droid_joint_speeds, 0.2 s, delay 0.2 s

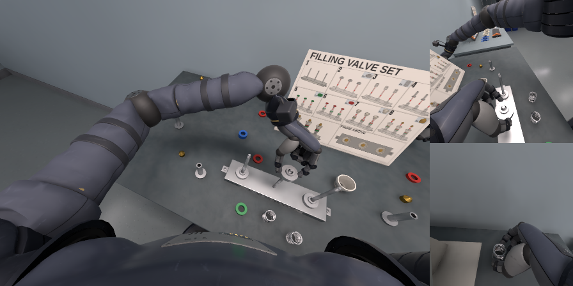R joints 85 80 -109 48 140 -34 -7, 518 -723 29, 29 35 -89, 76 -64 0, 19, tips 15 24 124, 15 71 125, 6 43 74, -9 40 66, -21 39 60. L joints 77 -1 -75 95 106 -71 1, 283 -183 147, -45 8 -89, 17 99 1, 24, tips 15 -19 124, 15 -72 125, 6 -45 63, -10 -43 56, -22 -42 51. Torso joints 684. Base. Camera 121 3 503, 55 3 -83, 6 -100 0

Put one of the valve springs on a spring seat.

[0.02, 0.01, 0.00, 0.02, -0.03, 0.00, 0.03, 1.00, -0.004, 0.002, -0.001, -0.003, -0.006, -0.001, 0.000, 0.000, 0.003, 0.000, 0.000, 0.002, 0.000, 0.000, 0.005, -0.25, 0.04, -0.24, -0.07, -0.17, 0.19, -0.22, 0.90, 0.000, 0.000, 0.000, 0.000, 0.000, 0.000, 0.000, 0.000, 0.000, 0.000, 0.000, 0.000, 0.000, 0.000, 0.000, -0.004, 0.000, 0.000, 0.00]
